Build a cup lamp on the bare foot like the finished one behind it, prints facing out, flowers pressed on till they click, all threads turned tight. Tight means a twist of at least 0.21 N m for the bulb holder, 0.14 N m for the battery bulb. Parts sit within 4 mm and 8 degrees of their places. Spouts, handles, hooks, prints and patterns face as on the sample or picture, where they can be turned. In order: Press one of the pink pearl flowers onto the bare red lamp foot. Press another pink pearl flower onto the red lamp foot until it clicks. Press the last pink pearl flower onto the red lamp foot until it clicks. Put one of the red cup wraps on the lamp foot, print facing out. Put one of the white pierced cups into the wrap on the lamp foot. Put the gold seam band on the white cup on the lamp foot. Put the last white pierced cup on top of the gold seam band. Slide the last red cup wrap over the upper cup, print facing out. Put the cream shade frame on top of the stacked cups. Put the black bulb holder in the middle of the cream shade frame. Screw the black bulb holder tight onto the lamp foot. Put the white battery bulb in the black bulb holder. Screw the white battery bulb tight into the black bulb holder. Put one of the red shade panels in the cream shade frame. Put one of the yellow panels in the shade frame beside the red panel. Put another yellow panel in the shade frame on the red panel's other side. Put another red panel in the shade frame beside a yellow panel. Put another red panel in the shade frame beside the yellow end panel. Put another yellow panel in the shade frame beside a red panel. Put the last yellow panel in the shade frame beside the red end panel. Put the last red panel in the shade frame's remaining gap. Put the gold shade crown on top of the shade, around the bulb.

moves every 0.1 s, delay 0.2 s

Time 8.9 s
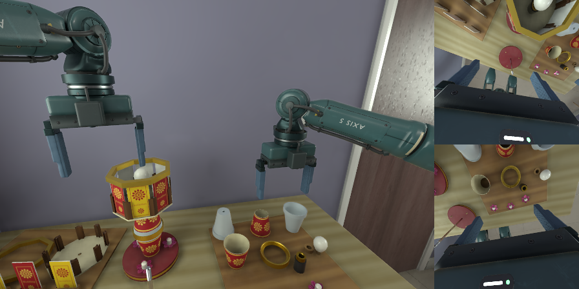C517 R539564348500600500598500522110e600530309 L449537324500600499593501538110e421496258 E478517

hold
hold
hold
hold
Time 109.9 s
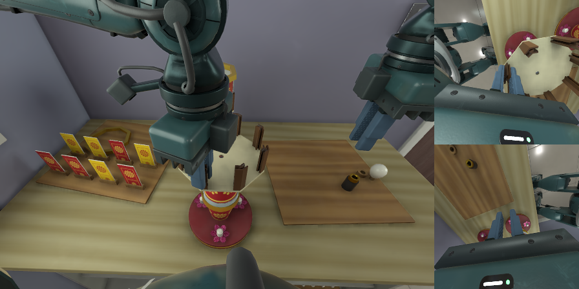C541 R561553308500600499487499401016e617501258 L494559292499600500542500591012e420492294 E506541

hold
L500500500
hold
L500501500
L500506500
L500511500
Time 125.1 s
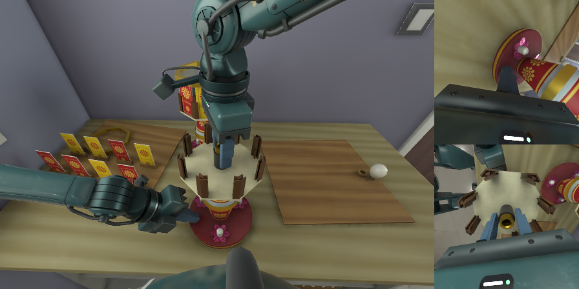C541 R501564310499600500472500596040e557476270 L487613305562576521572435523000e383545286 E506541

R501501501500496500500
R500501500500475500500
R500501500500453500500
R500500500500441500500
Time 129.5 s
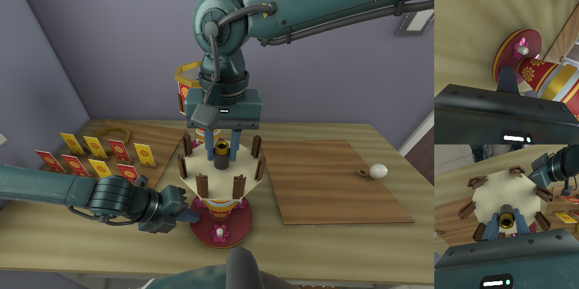C541 R501564310499600499405499531031e567486281 L487613305562576521572435523000e383545286 E506541

R500501499500557500500
R499501500500556500500
R499501500500555500500
R499501500500556500500
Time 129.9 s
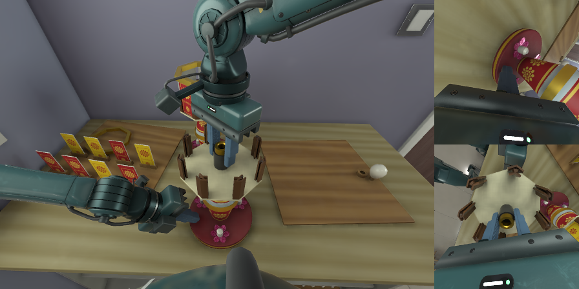C541 R502564310499600500449500586031e561479274 L487613305562576521572435523000e383545286 E506541

R499500500500553500500
R499500500500533500500
R499500500500513500500
R499500500500502500500
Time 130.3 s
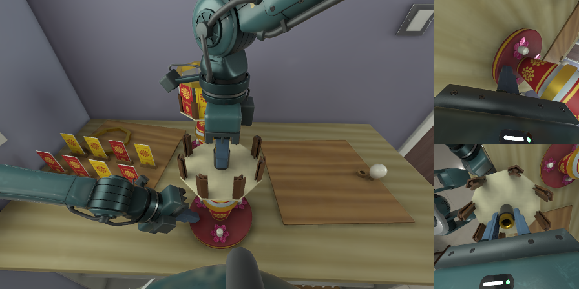C541 R502564310499600500515500599031e554475268 L487613305562576521572435523000e383545286 E506541

hold
R499500500500499500510
R499500500500499500508
hold
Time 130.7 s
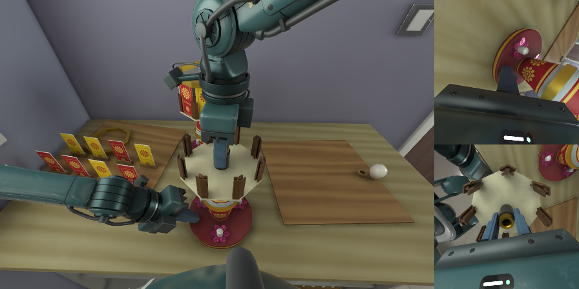C541 R501564310499600500517500599033e553474268 L487613305562576521572435523000e383545286 E506541

hold
R500501501500496500500
R500501501500476500500
R500500501500454500500
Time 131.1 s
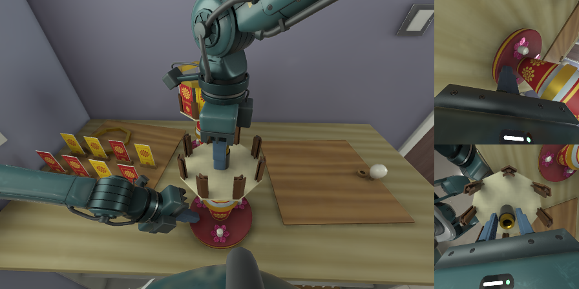C541 R501564310499600500515500599039e553475268 L487613305562576521572435523000e383545286 E506541

R501500501500442500500
R500500500500440500500e519514518
R500501500500440500500
R500500500500439500500
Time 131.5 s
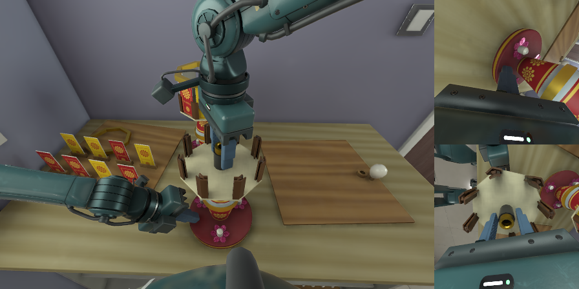C541 R501564310499600500444500583039e561480275 L487613305562576521572435523000e383545286 E506541

R501500501500440500500
R500500501500440500500
R500501500500440499500e510518514
R500501500500440499500
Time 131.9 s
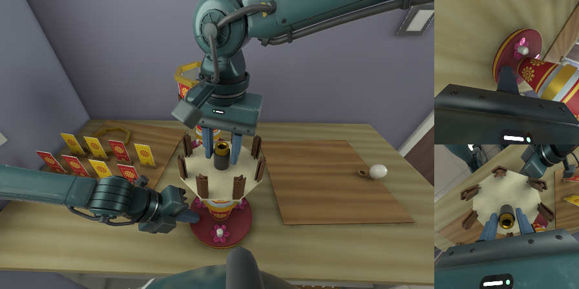C541 R501564310499600499400499499039e568487282 L487613305562576521572435523000e383545286 E506541

R500501500500440500500
R500500501499440500500e508517512
R501500500499439500500
R500500500500439500500
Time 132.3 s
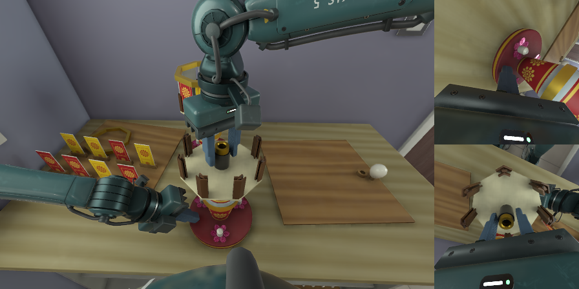C541 R501564310500600499428499431039e572495288 L487613305562576521572435523000e383545286 E506541

R500501500500440500500
R500501500500440500500e504515508
R500501500500440500500
R500500500500440500500
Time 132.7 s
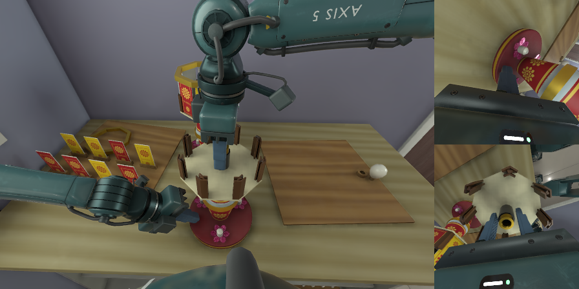C541 R501564310500600499508499400039e574502292 L487613305562576521572435523000e383545286 E506541

R500500501500439500500
R500500501500439500500e501514506
R500501500500440500500
R500500500500445499486
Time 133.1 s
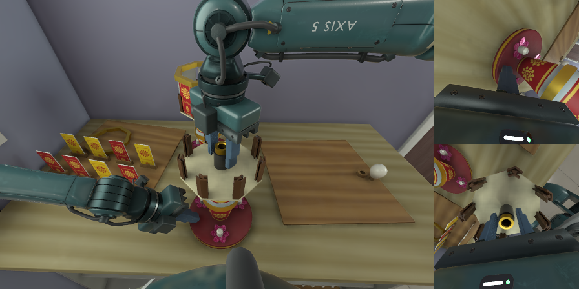C541 R501564310499600500581500442039e575509295 L487613305562576521572435523000e383545286 E506541

R500501501500464499500
R500501501499486500500
hold
R500501500500504500500
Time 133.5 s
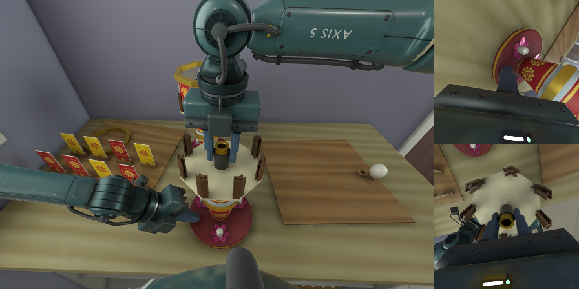C541 R501564310500600500600500492031e575512297 L487613305562576521572435523000e383545286 E506541

R500501501500523500492
R500501501500543500500e499488495
R500501501500554500500
R500501501500556500500
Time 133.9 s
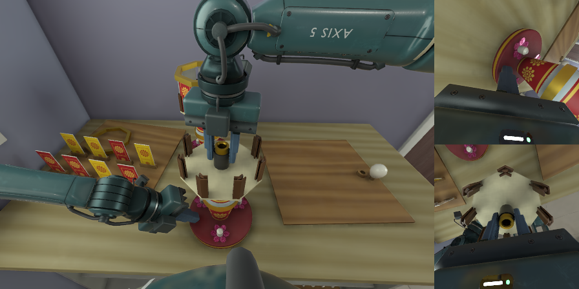C541 R501564310500600500588500453031e575510296 L487613305562576521572435523000e383545286 E506541

R500501500500556500500e498485494
R500501500500557500500
R500501500500557500500
R500501500500557500500e497485492
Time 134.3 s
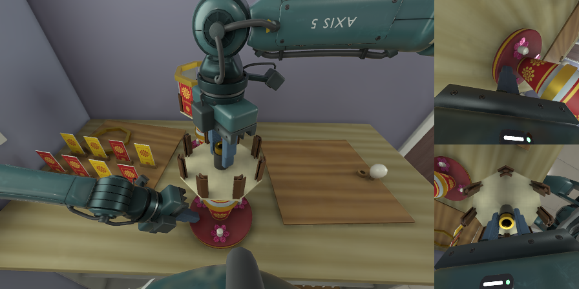C541 R501564310500600499537499407031e574504293 L487613305562576521572435523000e383545286 E506541

R500501500500556500500
R500501500500556500500
R501501500500555500500e495483490
R500501500500556500500
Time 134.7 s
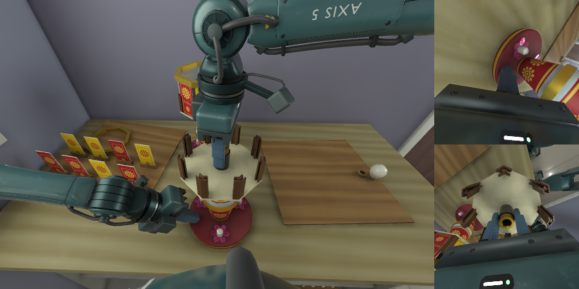C541 R501564310500600499458499409031e573498290 L487613305562576521572435523000e383545286 E506541

R500501500500556500500
R500501500500555500500
R500501500500556500500e490482486
R500501500500556500500
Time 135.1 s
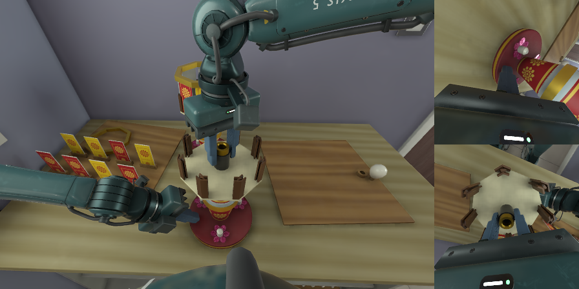C541 R501564310499600499405499468031e570492286 L487613305562576521572435523000e383545286 E506541

R500501499500556500500
R500501499500556500500
R500501499500556500500
R500501499500556500500
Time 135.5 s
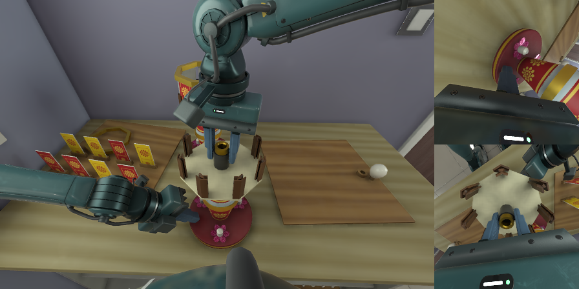C541 R501564310499600499412499547031e566484279 L487613305562576521572435523000e383545286 E506541

R500501500500556500500e480483481
R499501500500555500500
R499501500500556499500
R499501500500553499500
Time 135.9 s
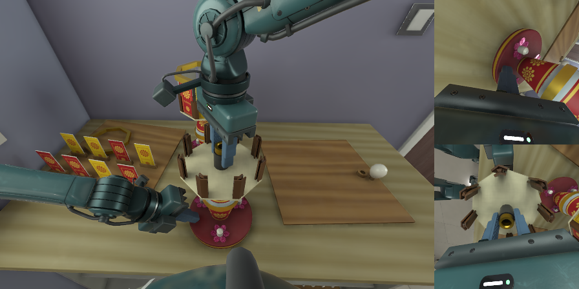C541 R501564310498600500472500596031e558477272 L487613305562576521572435523000e383545286 E506541

R499501500500534500500
hold
hold
hold
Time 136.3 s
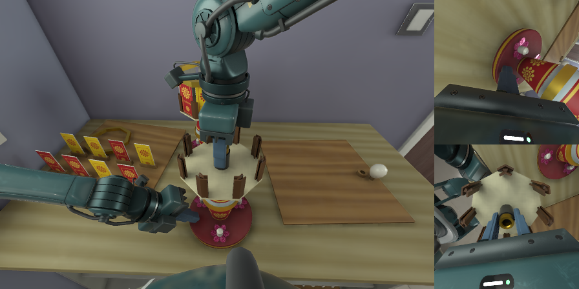C541 R501564310499600500523500597031e553474267 L487613305562576521572435523000e383545286 E506541

R499500500500499500510
R499500500500499500508
hold
hold
R500501501500487500500
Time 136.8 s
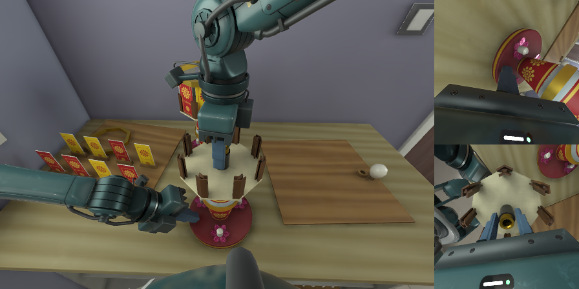C541 R501564310499600500522500597039e553474267 L487613305562576521572435523000e383545286 E506541

R500501501500464500500
R501500501500446500500
R501500501500439500500
R500500500500439500500
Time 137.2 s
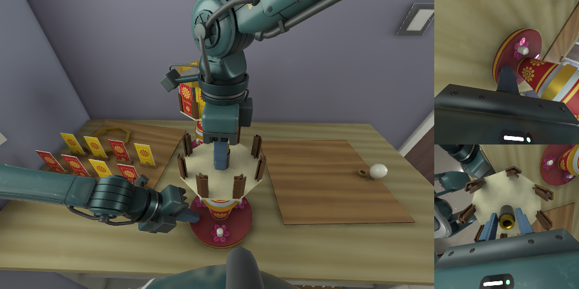C541 R501564310499600500478500598039e558477271 L487613305562576521572435523000e383545286 E506541

R500500500500439500500
R500500500500439500500
R500501501500439500500
R500501501500439500500
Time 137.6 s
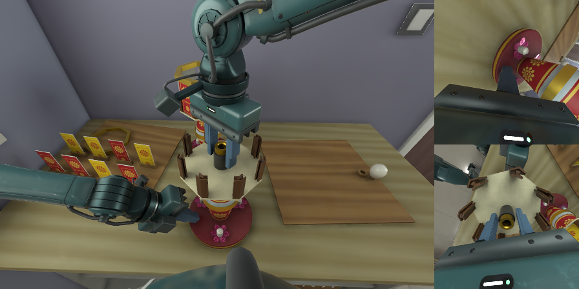C541 R501564310499600499416499555039e566484280 L487613305562576521572435523000e383545286 E506541

R500501500500440500500e510516513
R500500500500439500500
R500500500500439500500
R500501501500439500500
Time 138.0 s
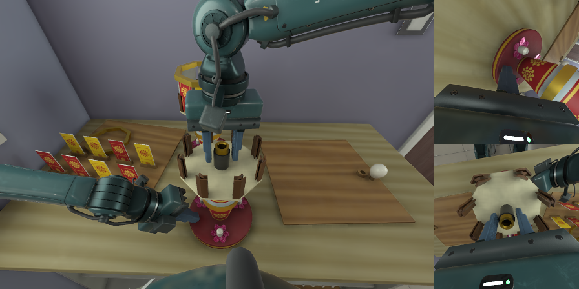C541 R501564310499600499404499471039e571492286 L487613305562576521572435523000e383545286 E506541

R500501500500439500500
R500500500500439500500e504516509
R500500500500439499500
R500501500500439499500
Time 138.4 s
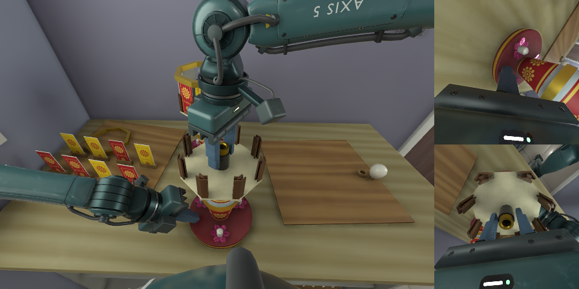C541 R501564310499600499461499408039e574500290 L487613305562576521572435523000e383545286 E506541

R500501501499439500500
R500500501499439500500e503515507
R500500500500439500500
R500500500500439500500
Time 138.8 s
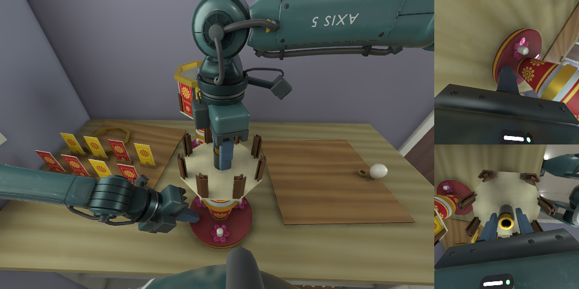C541 R501564310500600499546499411039e575507294 L487613305562576521572435523000e383545286 E506541

R500501500500439500500
R500501501500452500487e501509504
R500500500500475500500
hold
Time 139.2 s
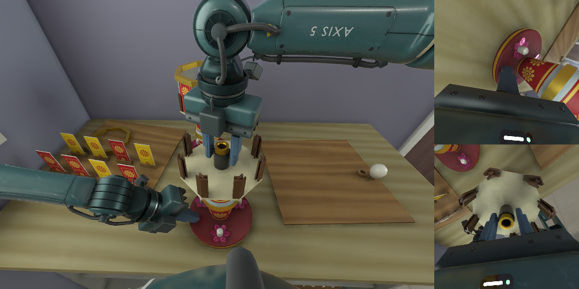C541 R501564310500600500598500478039e575512296 L487613305562576521572435523000e383545286 E506541

hold
hold
R500500501500500500492
R500500501500512500500
R500500501500534500500
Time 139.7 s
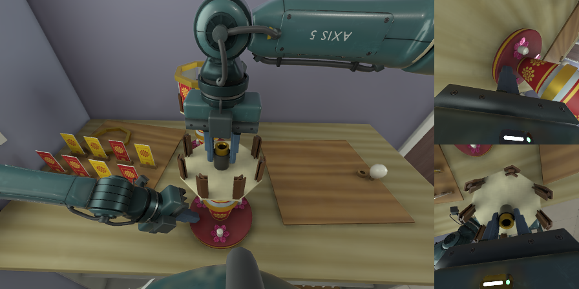C541 R501565310500600500599500490031e576512296 L487613305562576521572435523000e383545286 E506541

R500500501500550500500
R500500501500555500500e498486494
R500500501500557500500
R501500500500557500500
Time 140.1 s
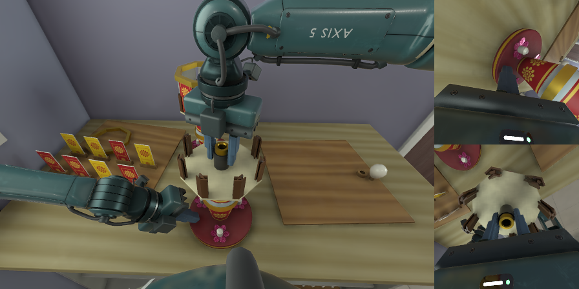C541 R501565310500600500582500443031e575509295 L487613305562576521572435523000e383545286 E506541

R501500500500556500500e498485493
R501500500500556500500
R501500500500556500500
R501500500500556500500e496483491
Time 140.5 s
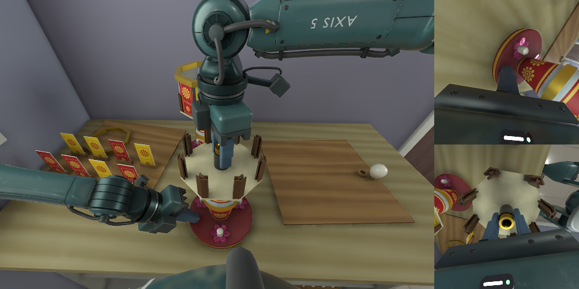C541 R501565310500600499515499401031e574503292 L487613305562576521572435523000e383545286 E506541

R501500500500556500500
R501500500500556500500
R501500499500556500500
R501500499500557500500e493481487
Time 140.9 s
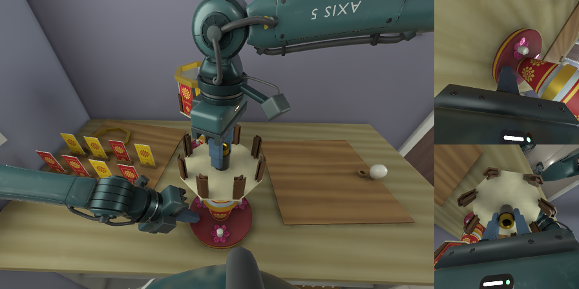C541 R501565310500600499439499421031e572496289 L487613305562576521572435523000e383545286 E506541

R500500499500556500500
R500500499500556500500
R500500499500556500500
R500500499500556500500
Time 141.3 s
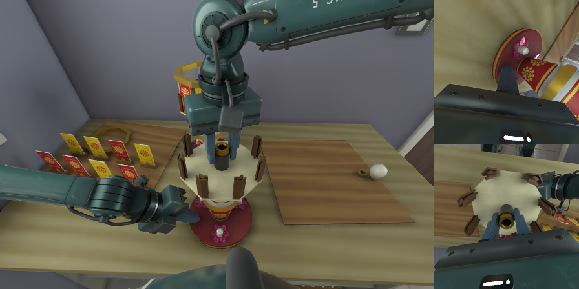C541 R501565310499600499401499490031e569489284 L487613305562576521572435523000e383545286 E506541

R500500499500556500500e485481483
R500500499500556500500
R500500499500555500500
R500500499500556499500
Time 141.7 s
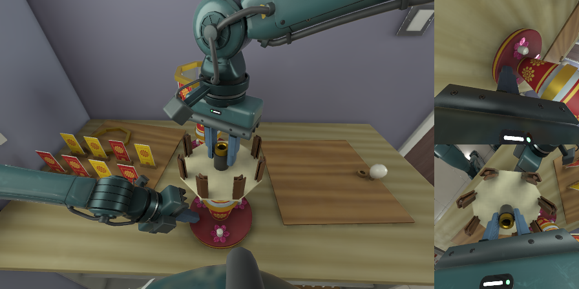C541 R501565310499600499424500564031e564482277 L487613305562576521572435523000e383545286 E506541

R499500499500556499500
R499500499500556500500
R499500500500544500500
R499500500500522500500
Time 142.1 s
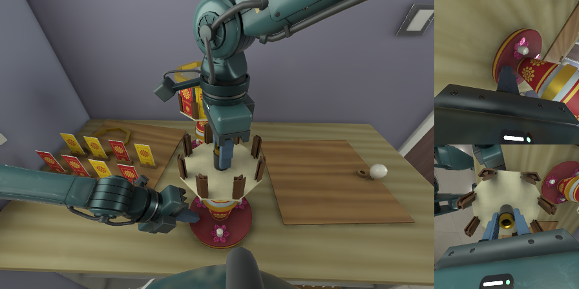C541 R501565310498600500504500600031e556476270 L487613305562576521572435523000e383545286 E506541

R499500500500506500500
hold
hold
R499500500500499500510
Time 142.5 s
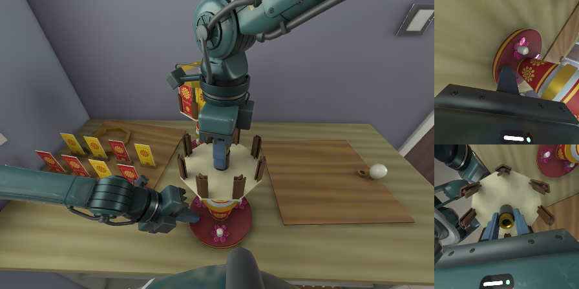C541 R501565310499600500524500597031e554475268 L487613305562576521572435523000e383545286 E506541

R499500500500499500508
hold
hold
R500501500500488499500
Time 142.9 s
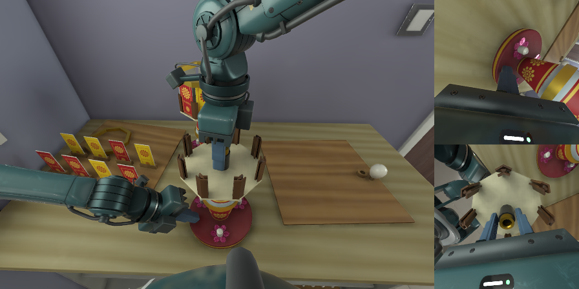C541 R501565310498600500524500597039e554475268 L487613305562576521572435523000e383545286 E506541

R500501500500466499500
R501500501500450500500
R501500501500445500500
R500500500500445500500
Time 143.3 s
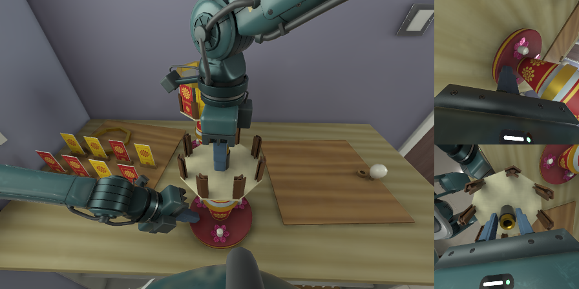C541 R501565310499600500492500600039e558477272 L487613305562576521572435523000e383545286 E506541

R500500500500444500500
R500501501499444500500
R500501501499444500500
R500500501500445500500e511515513
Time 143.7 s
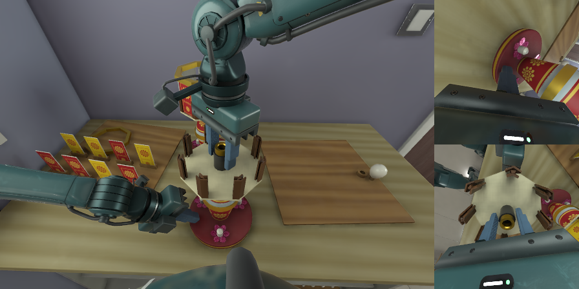C541 R501565310499600499423499563039e566484280 L487613305562576521572435523000e383545286 E506541

R500500500500444500500
R500500500500444500500
R500501500500444500500
R500501500500444500500
